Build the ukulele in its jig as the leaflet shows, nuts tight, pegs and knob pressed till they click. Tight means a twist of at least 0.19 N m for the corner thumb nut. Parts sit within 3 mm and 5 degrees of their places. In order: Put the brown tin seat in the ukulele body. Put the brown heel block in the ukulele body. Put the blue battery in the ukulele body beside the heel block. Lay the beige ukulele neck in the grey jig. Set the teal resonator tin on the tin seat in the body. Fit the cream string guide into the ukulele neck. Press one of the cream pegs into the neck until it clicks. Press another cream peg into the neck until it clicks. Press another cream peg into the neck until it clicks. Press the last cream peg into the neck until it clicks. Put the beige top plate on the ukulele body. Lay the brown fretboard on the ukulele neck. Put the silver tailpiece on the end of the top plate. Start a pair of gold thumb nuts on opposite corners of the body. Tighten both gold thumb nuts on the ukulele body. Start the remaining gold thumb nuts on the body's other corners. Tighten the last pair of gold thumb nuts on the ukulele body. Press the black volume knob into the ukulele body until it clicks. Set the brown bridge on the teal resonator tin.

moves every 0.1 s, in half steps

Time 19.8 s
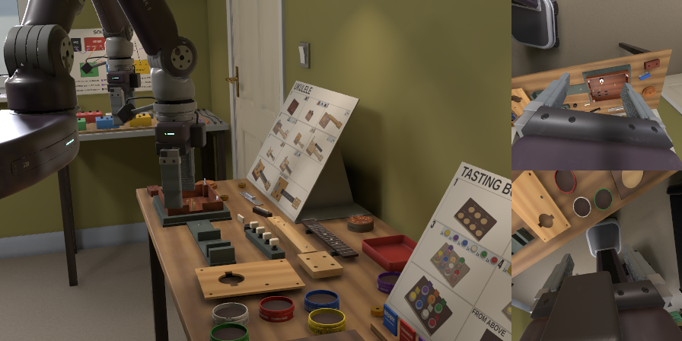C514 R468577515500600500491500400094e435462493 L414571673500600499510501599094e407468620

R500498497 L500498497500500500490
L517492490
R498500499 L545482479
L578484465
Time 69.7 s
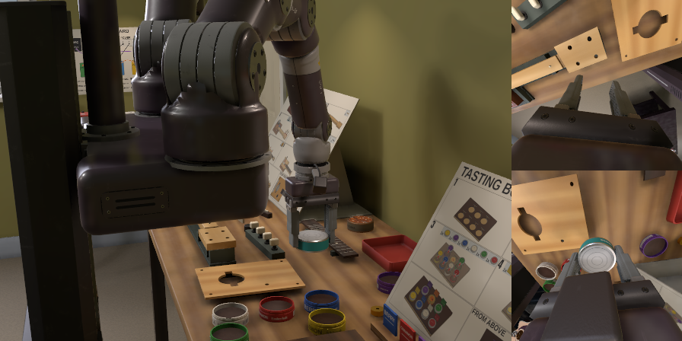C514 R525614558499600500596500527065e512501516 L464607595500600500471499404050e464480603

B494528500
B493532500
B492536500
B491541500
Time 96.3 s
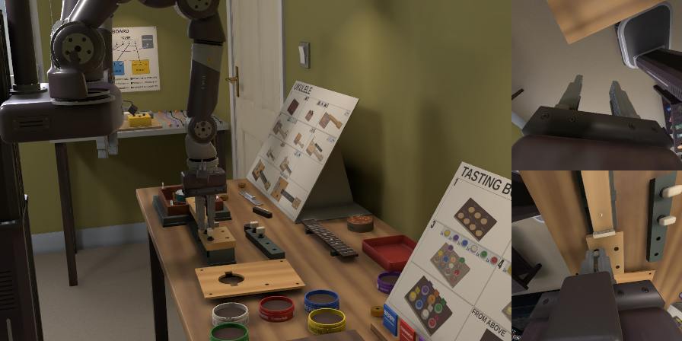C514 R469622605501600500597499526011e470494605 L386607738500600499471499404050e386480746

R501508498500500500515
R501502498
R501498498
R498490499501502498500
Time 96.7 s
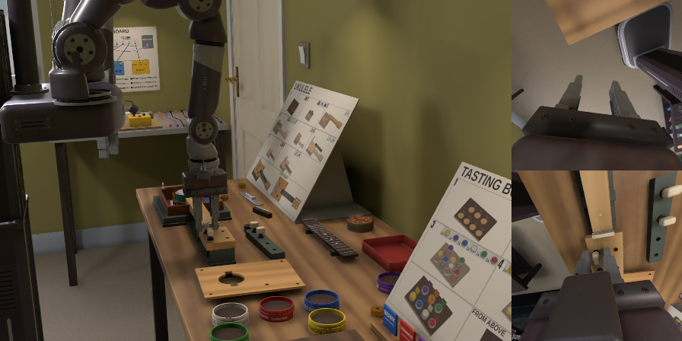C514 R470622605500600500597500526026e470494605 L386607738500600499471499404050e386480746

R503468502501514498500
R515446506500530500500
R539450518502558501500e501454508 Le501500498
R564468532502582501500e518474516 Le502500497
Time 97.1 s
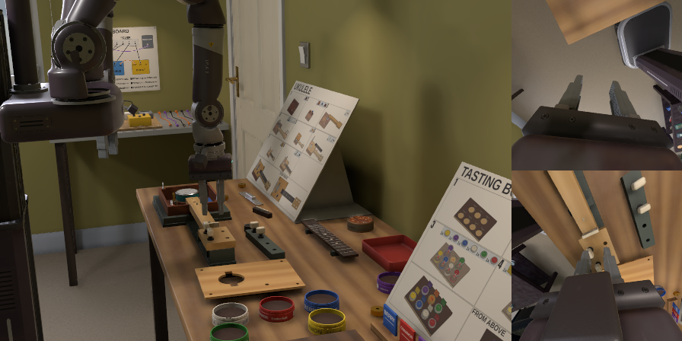C514 R476613609501600500600499494026e469486606 L386607738500600499471499404050e386480746

R577488537502592501500e516494519
R579500538502594501500e513512517
R577506537500594500500e513524517 Le499500504
R571512535500592500500
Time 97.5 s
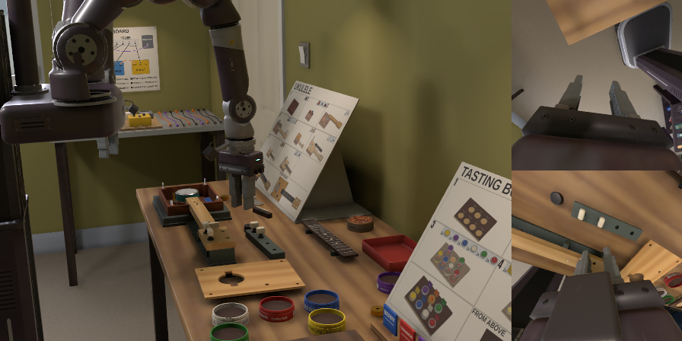C514 R492613617500600500573500432026e472488610 L386607738500600499471499404050e386479745

R559532531500590500500
R545548523501580498500
R525540511501550498500
R506522502
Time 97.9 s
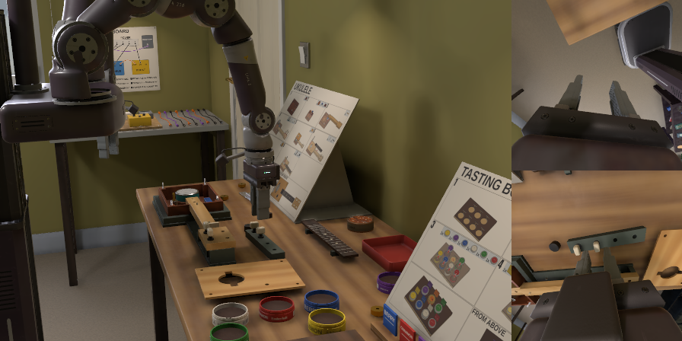C514 R501621621500600499535500406026e477498613 L386607738500600499471499404050e386480746

R498508499
hold
hold
hold
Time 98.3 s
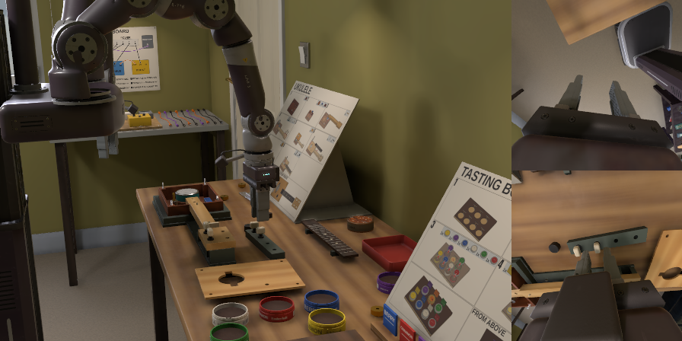C514 R500622621500600500535500406026e477499613 L386607738500600499471499404050e386480746

R500520497
R498538496
R498538496
R500526497
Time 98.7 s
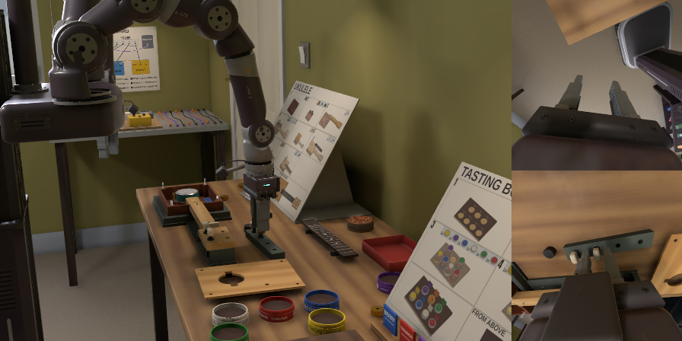C514 R500629621500600500535500406026e478505613 L386607738500600499471499404050e386480746

R500516497
R498510499
R498504499
hold
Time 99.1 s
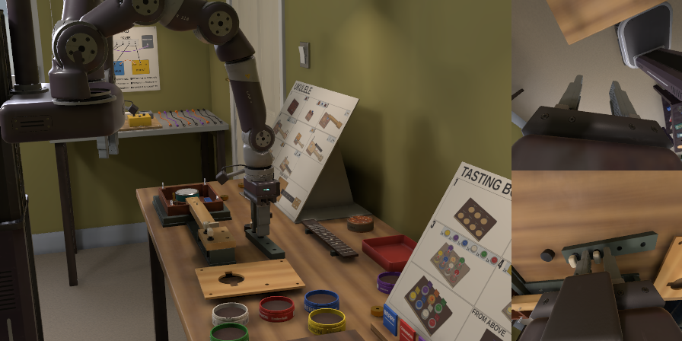C514 R500631621500600500535500406026e479507613 L386607738500600499471499404050e386480746

hold
R500498497502500501474
hold
hold
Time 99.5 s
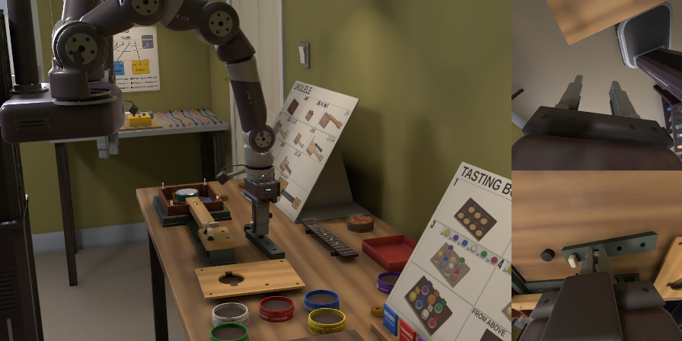C514 R500631621499600500535500406011e479507613 L386607738500600499471499404050e386480746

hold
R498486499
R497462498
R496446495500482500500
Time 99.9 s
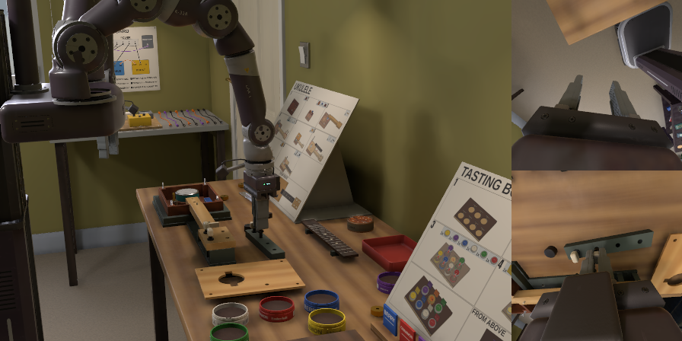C514 R500626621500600500536500407011e478504613 L386607738500600499471499404050e386480746

R491444488500450500500
R486454482500426500500
R482464474500416500500
R478474466500414500500
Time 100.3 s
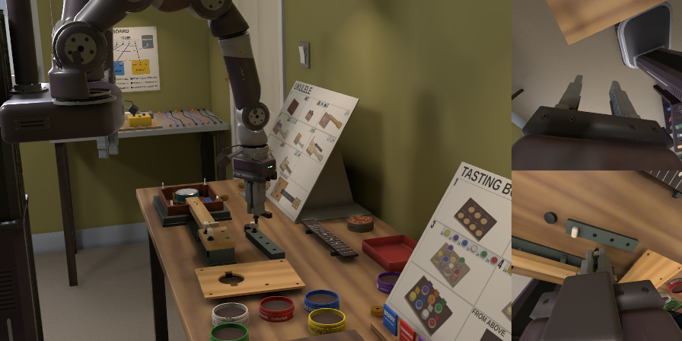C514 R497617617500600501579500439011e476494610 L386607738500600499471499404050e386480746

R470482460500416500500
R462486447498416499500
R450488433498414499500
R443490426500420500500
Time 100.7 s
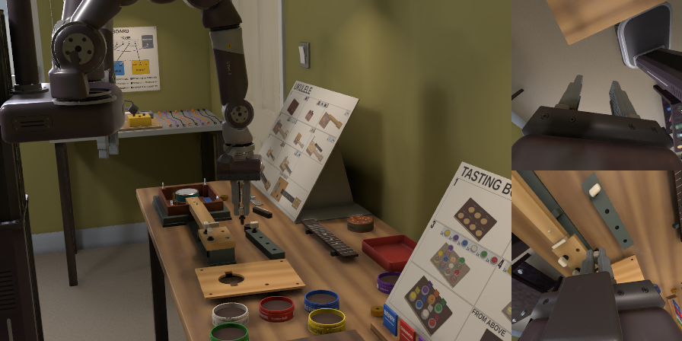C514 R489614606501600501600499497011e474489603 L386607738500600499471499404050e386480746

R445494427499430502500e479490447 Le499500502
R457502444499450502500e478500459 Le498500503
R479510472500476500500e488510479 Le498500503
R494512491e496512495
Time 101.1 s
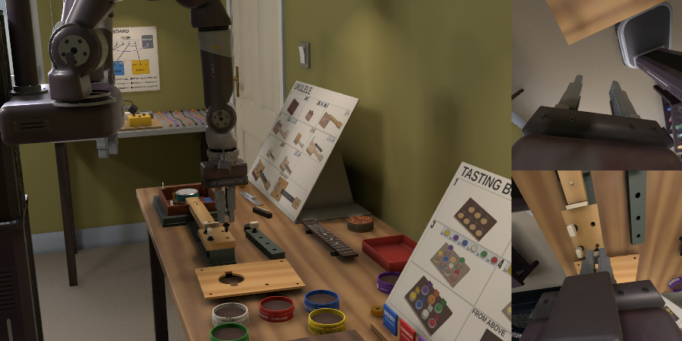C514 R482615596500600500596500527011e470488595 L386607738500600499471499404050e386480747

Re500508500 Le500500500
hold
hold
hold
R501506498
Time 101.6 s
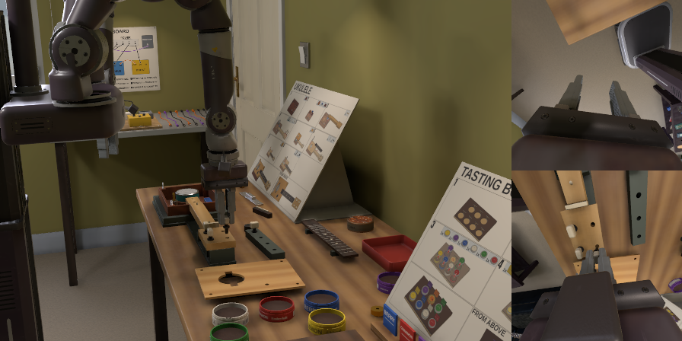C514 R482615596500600500596500527011e470489595 L386607738500600499471499404050e386480747

R503512500
R500510500e516510505
R498508499e519504504 Le500500500
R500506500e515506503
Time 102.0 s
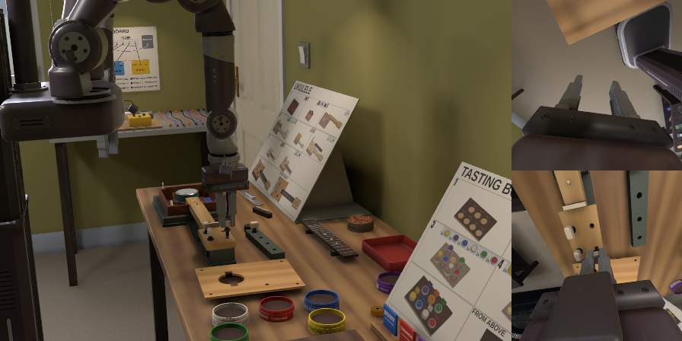C514 R482618597500600500596500527011e472491595 L386607738500600499471499404050e386480747

R498508499e516506502 Le501500496
R500510497e516508502
R497516498e517516500 Le501500498
R498518499e512518501
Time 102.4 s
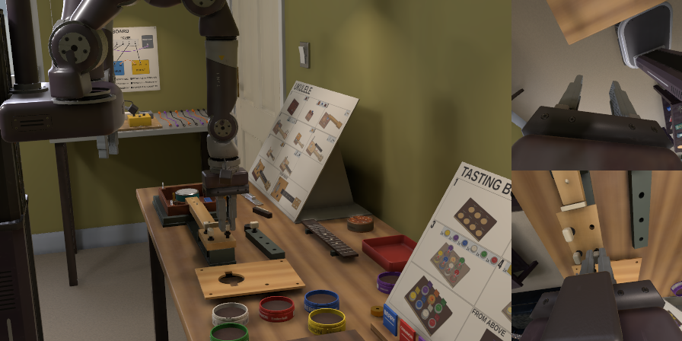C514 R482620597500600500596500527011e475493595 L386607738500600499471499404050e386480746

R498520499e512520501
R498520499e509518502
R498516499e506516502
Re504512501
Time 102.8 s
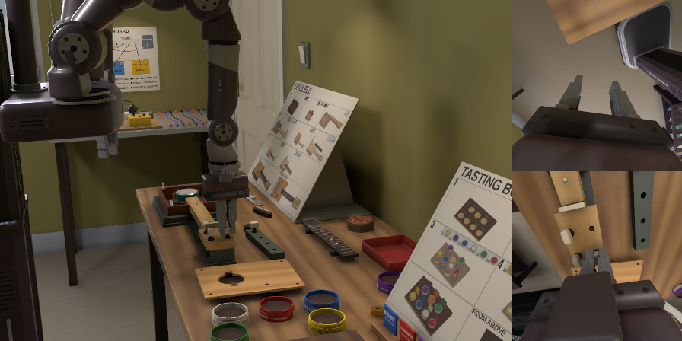C514 R482622597500600500596500526011e476494595 L386607738500600499471499404050e386480746

hold
hold
hold
R498508499500500500515
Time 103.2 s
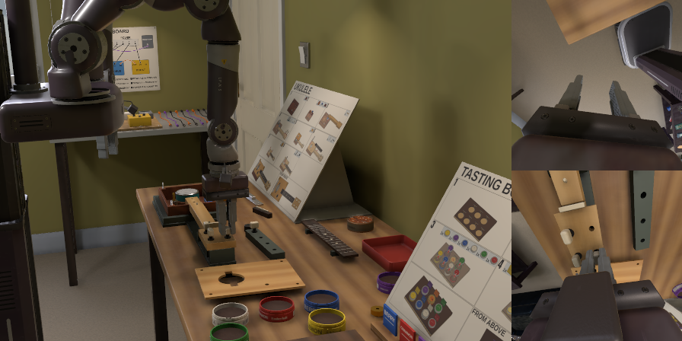C514 R482622597500600500596500526011e476494596 L386607738500600499471499404050e386480746

R498502499
hold
R501492498500502500500
R501466506500510500500
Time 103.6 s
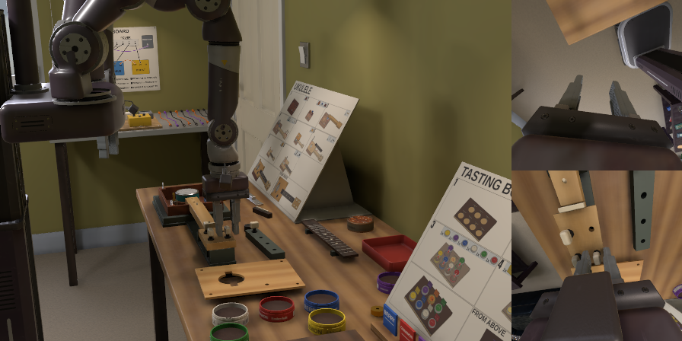C514 R482622597500600500597500526026e476494596 L386607738500600499471499404050e386480746

R507442520500524500500
R523448559502552501500
R541468597502578501500e490478574
R545490608500590503500e494502580
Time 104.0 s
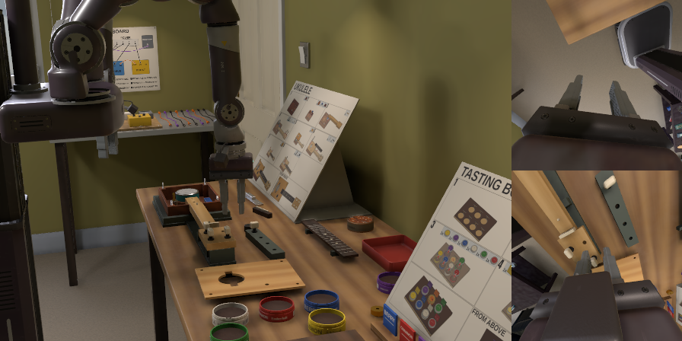C514 R487612608500600500600500491026e474486605 L386607738500600499471499404050e386480746

R545500600500594500500
R532510581500596500500
R522516561503596500500
R518530546503594500500
